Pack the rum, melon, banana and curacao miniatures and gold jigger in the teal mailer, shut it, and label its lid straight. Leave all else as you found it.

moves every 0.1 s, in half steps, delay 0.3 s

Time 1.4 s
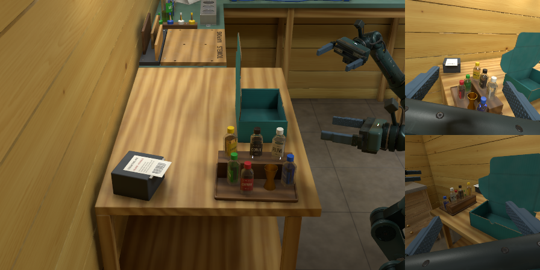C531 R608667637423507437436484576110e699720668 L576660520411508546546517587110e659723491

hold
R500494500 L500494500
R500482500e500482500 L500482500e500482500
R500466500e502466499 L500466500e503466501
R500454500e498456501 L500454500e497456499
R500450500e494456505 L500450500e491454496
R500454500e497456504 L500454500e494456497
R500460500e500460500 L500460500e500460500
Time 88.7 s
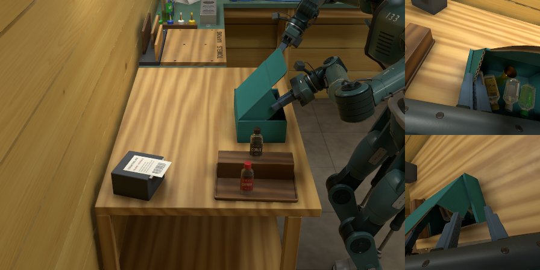C531 R565681668448575460511553584040e634640754 L555690600420559503503499600002e592647525

R501492502467500484500
R500492500467500481500
R501490497467500481500
R502490495468500483500
R501490493470498482500
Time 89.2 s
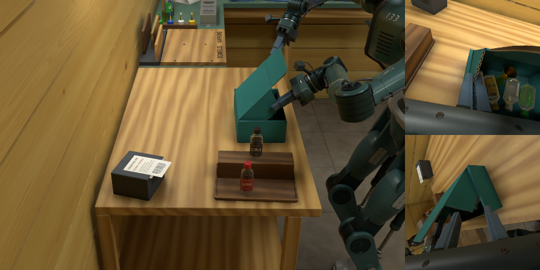C531 R565678669459567438522574564040e641640756 L555690600420559503503499600002e592647525

R500488491469496480500
R501486488468496478500e489504497
R501486488468498478500
R500486487471496479500
R499486485471494479500
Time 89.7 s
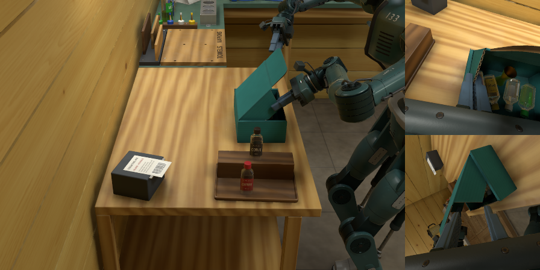C531 R565675668471552420537584541040e641641756 L555690600420559503503499600002e592647525

R499484485470496477500
R499486485472496476500
R498486483473494478500
R498484483473492478500
R499484485472492476500
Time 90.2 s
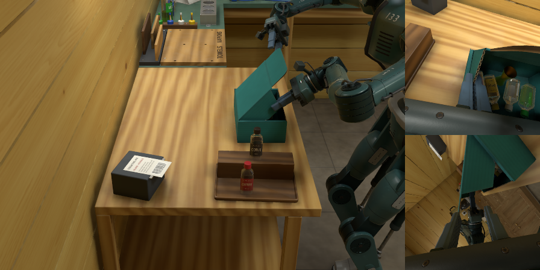C531 R565671664483532407554582519040e637645754 L555690600420559503503499600002e592647525

R498484483472492476500
R496484484473494478500
R498488488477494483500
R498492492485496488500
R497496495493498495500
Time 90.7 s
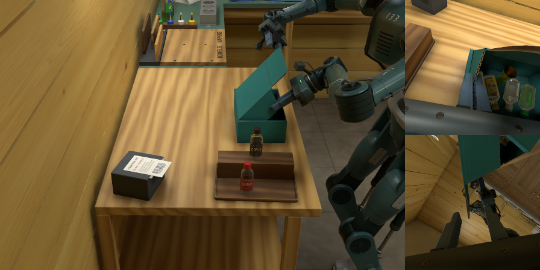C531 R564666660495509401570571503040e631652751 L555690600420560503503499600002e592647525

R499498498
hold
hold
R497500486500498500496
R491500471
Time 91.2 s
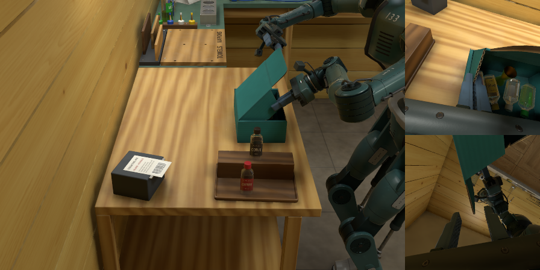C531 R564665658498500400575566498040e630654750 L555690600420560503503499600002e592647525

R492500459
R496500457
R498502467
R499502480
R501500488
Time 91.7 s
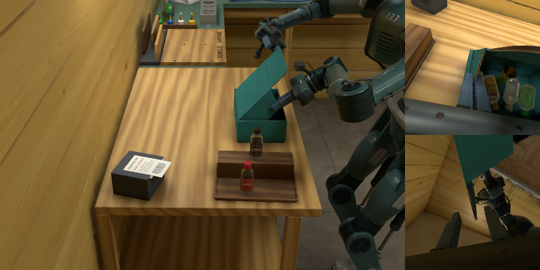C531 R563665651499500400575566499036e625656747 L555690600420560503503499600002e592647525

hold
R500500500
R500500500500498500464
hold
hold
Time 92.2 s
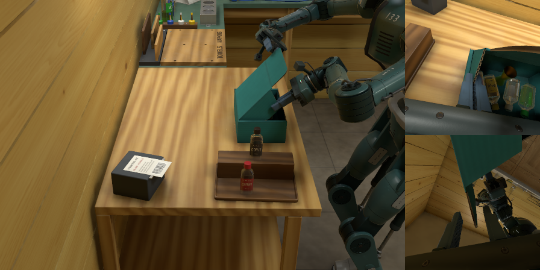C531 R563665648498500400575566499036e624656746 L555690600420560503503499600002e592647525

hold
hold
hold
R498498501
hold
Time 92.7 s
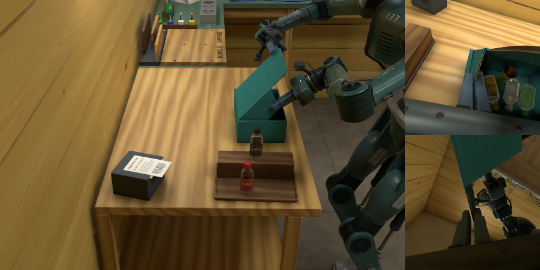C531 R563665648499500400575566499003e624656746 L555690600420560503503499600002e592647525

hold
L500502500502500499522
L499502498
L497502499500498500500
L499498498500498500500
L508492498
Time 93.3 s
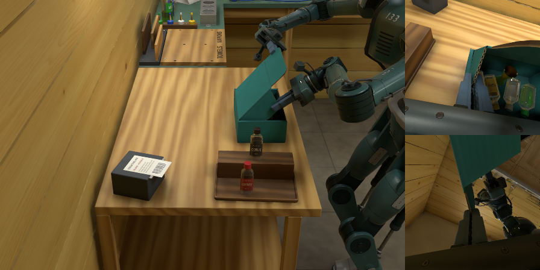C531 R562665648499500400575566499002e624656746 L555690600420560503503499600011e592647525

L518484495500500500540
L528480492496502497540
L532480488493506495540e503478489
L525490482485514490538
L515504481481520485500
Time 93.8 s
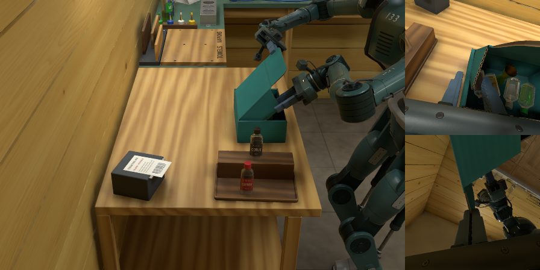C531 R562665648499500400575566499002e624656746 L558688599421561502502500600042e593646524

L511514483480522483500
R502502499501500502500 L512516485479524482500
R504504500500500509500 L514516488479526482500
R507508501500500518500 L512512489481528485500
R512512501502500529500 L510506485484530486500
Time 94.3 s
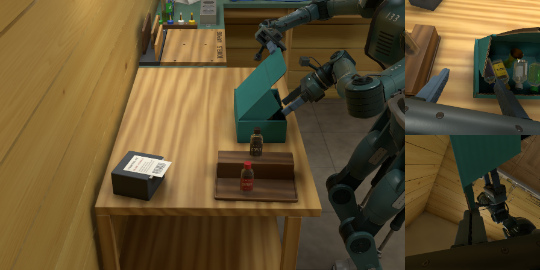C531 R562665648499500400575566499002e624656746 L563689594430572504521515597080e596639518

R512514501503500535500 L507496483485532485500
R512516501503500535500 L500482478486532487500
R509516500502500538500 L492466472488532490500
R507516501503500539500 L488454473492534493500e547460464
R507518501502500538500 L485446481492536493500
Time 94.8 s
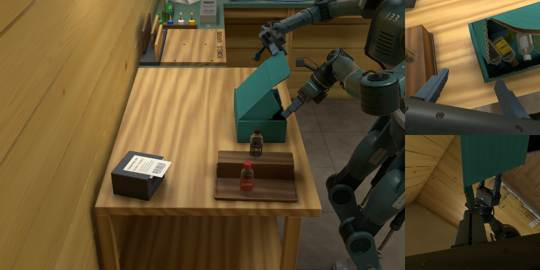C531 R565668648499500400556583499002e627659746 L566689590443582510550525583080e603633510

R507518501502500538500 L485442497493536495500
R504520500502500538500 L487440514494538497500
R503520501502500538500 L489444535495538496500
R503520501502500538500 L489450553495536496500
R502520499503500539500 L489458569495536496500
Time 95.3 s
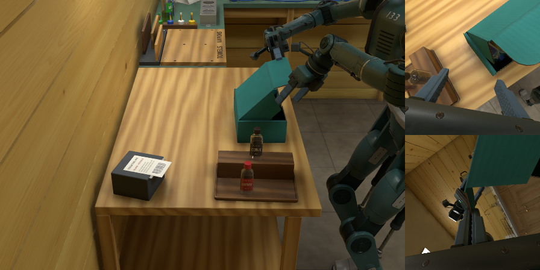C531 R568672648499500400523597500002e629662746 L562674587453586522576526559080e611624504

R500520500502500538500 L488468581496538497500
R500520500502500538500 L486480589499538498500e447482562
R498520501502500538500 L480492592499536498500e447488566
R496520500502500538500 L472500594502536499500e448496573
R496520500502502538500 L466508595502536499500e449510574
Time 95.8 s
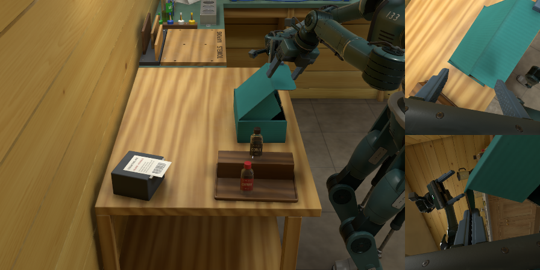C531 R569677648499500400487599500002e631667744 L559664606467588533593525528080e599618516

R496520500501502536500 L463512580503530501500e458514567
R493518499501502536500 L466512561503522501500e471516552
R491518500502502538500 L481508533503512501500
R491518500501502536500e498510492
R491518500503502535500 L497500499
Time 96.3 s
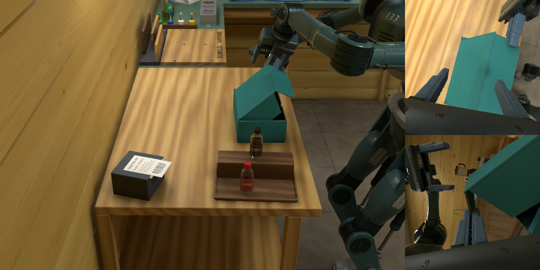C531 R568682648500500400454589500002e632672742 L550665629479588542597524499080e586620535

R489516501503502535500
R489514501502502530500
R491512500500502522500
R495506498499500512500
R496502500
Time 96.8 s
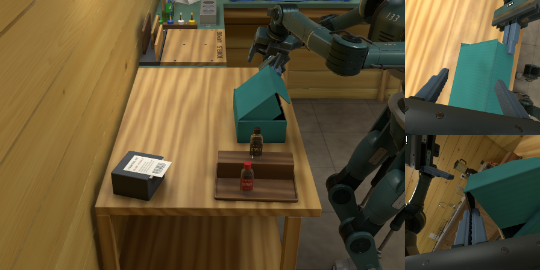C531 R566685648499500400427568501002e631675740 L549665630479588543597524498080e586620536

R497502499500502500500
hold
hold
hold
hold
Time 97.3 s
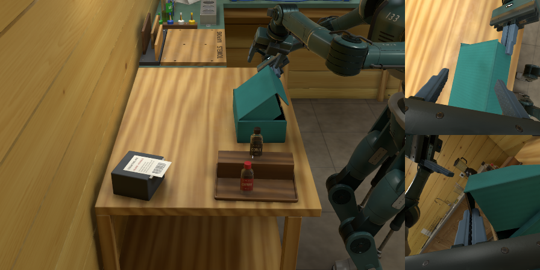C531 R566686648500500400423564500002e631676739 L549665630479588543597524498080e586620536

hold
L499502498
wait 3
L507508501
L516516501
L529530498499500503500
L540542499499498503494
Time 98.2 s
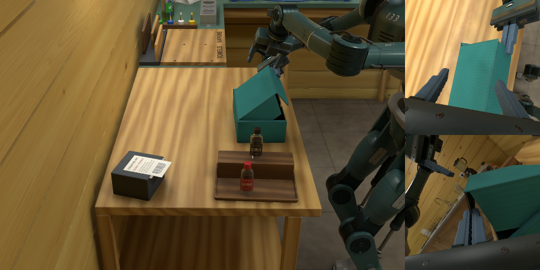C531 R566686648499500400423564500002e631676739 L549666630479588543597524498080e586621536

L538548503499498503500
L526548507
L511542512501500502500
L499536514
L495526512
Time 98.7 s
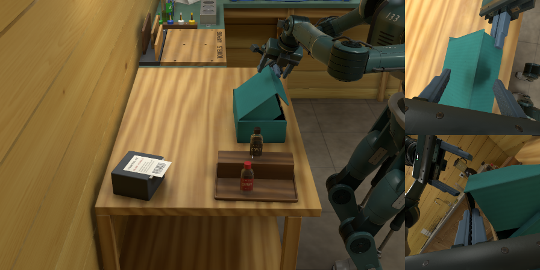C531 R566686648499500400423564500002e631676739 L559677630477588542596527499074e586624534

L495516507
hold
hold
L500500500500500500488
hold
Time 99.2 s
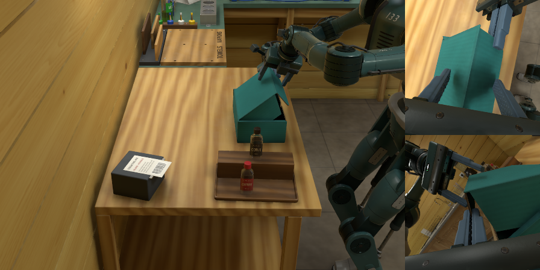C531 R566686648499500400423564500002e631676739 L558683633476587543596527499074e585628536

hold
hold
R497500499500500500514
hold
R500500500
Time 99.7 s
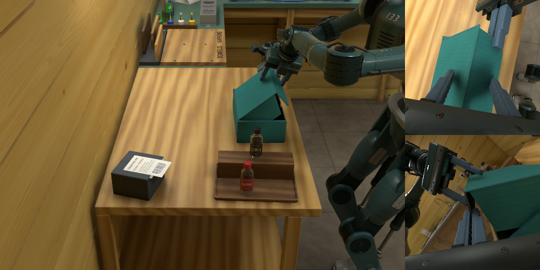C531 R566686648499500400423564500002e631676739 L558683633476587543596527499062e585628536

hold
hold
R502498499
R504496503
R503496523
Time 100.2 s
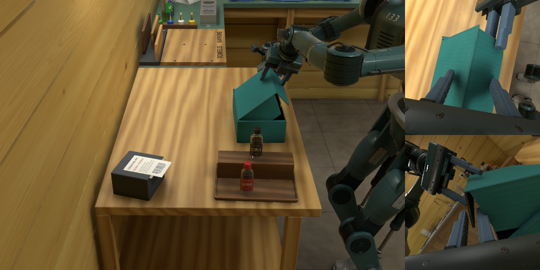C531 R566686648499500400423564500016e631676739 L558683633476587543596527499062e585627536

R500498543502500499500
R487502557507500505500
R472504558514498513500
R455506544521496518500
R440508527527496522500
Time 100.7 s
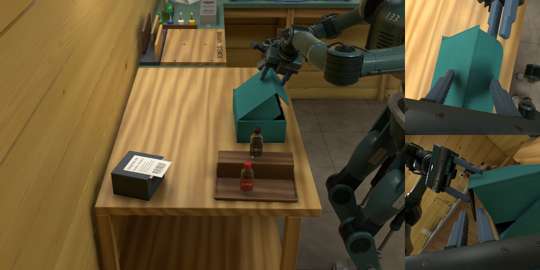C531 R565686656499502400422563502016e633673742 L558683633476587543596527499062e585627536

R430510510528494524500
R428510497528492524500
R428512488530492523500
R426512485529492521500
R427512482529490521500
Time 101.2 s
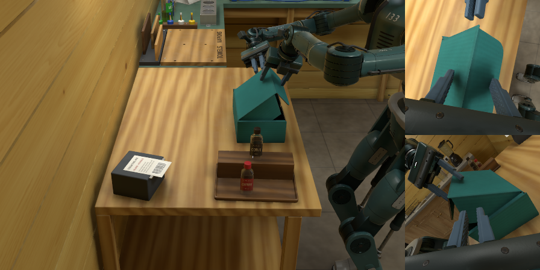C531 R551688662501523403412546510016e624670739 L558683633476587543596527499062e585627536

R427514477529486521500
R428516475527486522500
R431518473527486522500
R446522470528484519500
R462526466529482516500
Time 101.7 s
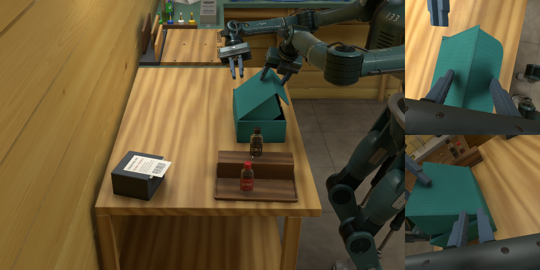C531 R531691657504548413403524508016e604664725 L558683633476587543596527499062e585627536

R483536464529482516500
R498540462527482517500
R506538468525482514500
R506530472521482509500
R503518485512490505500
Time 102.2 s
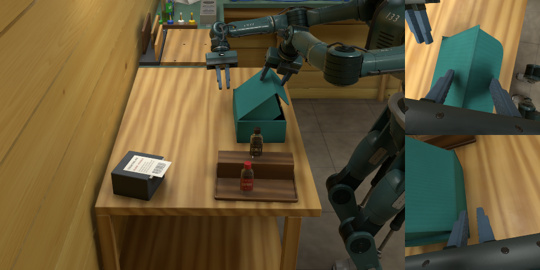C531 R521700647507572431400504493016e589655704 L558683633476587543596527499062e585627536

hold
hold
hold
hold
hold
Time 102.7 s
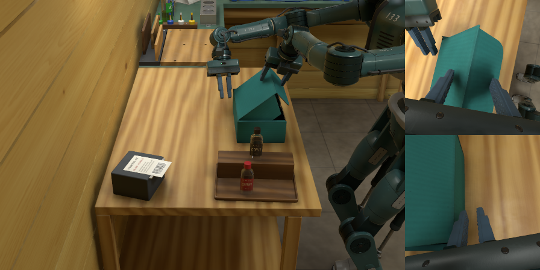C531 R522704644509579439401500486016e588655701 L558683633476587543596527499062e585627536

R504502498 L497502499499500503494
R508502498500498500500 L496502500500500504500
R511502499 L493502499501500511500
R511502499 L491504500501500515485
R509504500 L490506498500500518500
L493508499500500521500
L495510498499498523500e499500503
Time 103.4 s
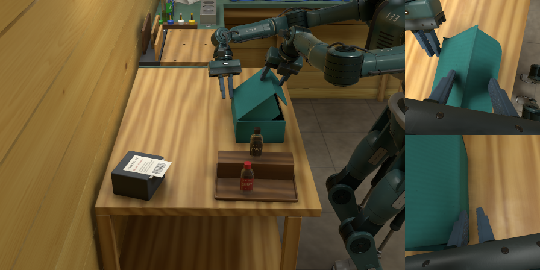C531 R524705643509579439401500485015e589656703 L557683633470585543594533499050e585628536

L495512498499498523500
L495510498500498525500
L495512498500500525500
L496510500500500525500
L497512499500500525496
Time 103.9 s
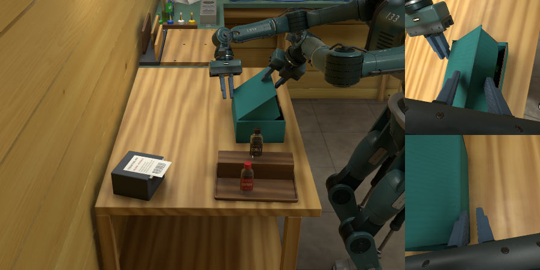C531 R524705643508579439401499485015e589656704 L556685633453577543585552499043e585629536

L500514500501500520500
L504518500500498513500
L506518499499498507500
L507518501
L507518501500500491500
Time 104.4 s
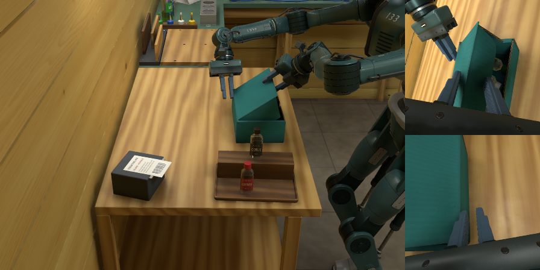C531 R524705643509579439401499485015e589656704 L557687633439567543574568499040e585635536

L509516500500500479500
L507514501500500475500e500484500
L509514500499500473527
L513514500499500473500
L515516499499500476500
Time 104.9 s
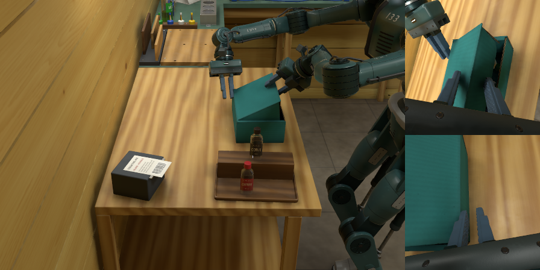C531 R524705643509579439401499485015e589656704 L559691633444571543579562499041e585636536

L518516500499500480500
L518518500500500482500
L514524501
L512528501499500494500
L510530502
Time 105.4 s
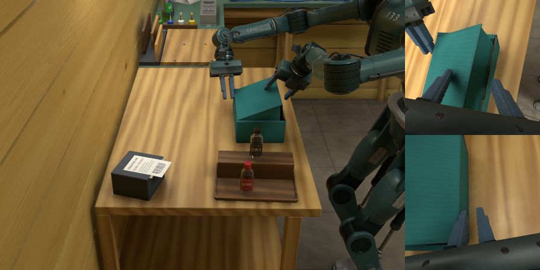C531 R524705643509579439401500485016e589656704 L563695633461582543590543499069e585633536

L507528501
L507524501
L504522500
L503518501
L500512500
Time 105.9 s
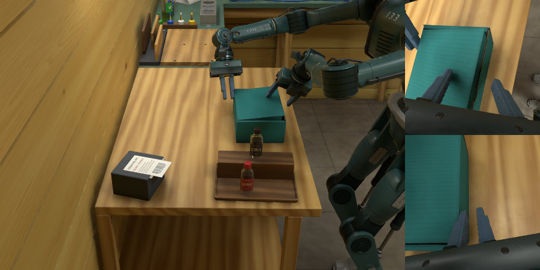C531 R524705643509579439401500485016e589656704 L565701633463583542591541499068e585637537

hold
hold
hold
R499498498 L500490500e498488501
R497496499 L500476500e498478496
R496490500 L498454501e499466494
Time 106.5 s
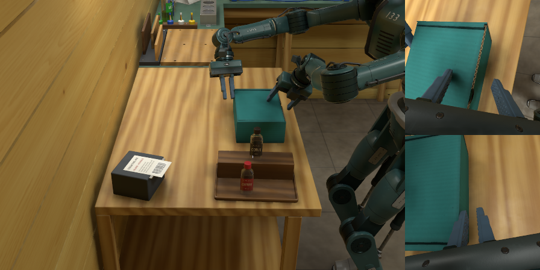C531 R524705643509579439401500485016e589656704 L565704633463583542591541499068e585640537

R494486501 L496440493501500502489
R493482499 L483438468499500507500
R493482499500500500512 L467446443496500514500
R493478504 L450460427496502518500
R497474511 L439474419496502518500e542480437
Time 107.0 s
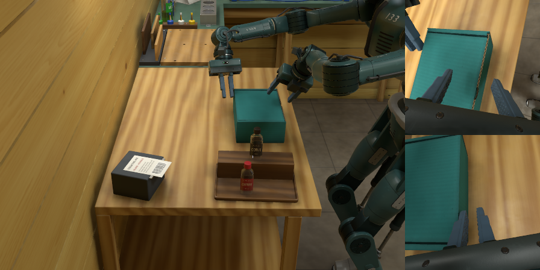C531 R524703643510579439401500485016e589655703 L565695632463583543591541499068e585633536

R506470520502502499500 L434482417495500516500e543484439
R515470524502504499500 L434486417495500516500e541492449
R525472521503506501500 L435488419495500516500
R532478517503506501500 L432488418495500516500
R537480514500506500500 L432486418495500516500
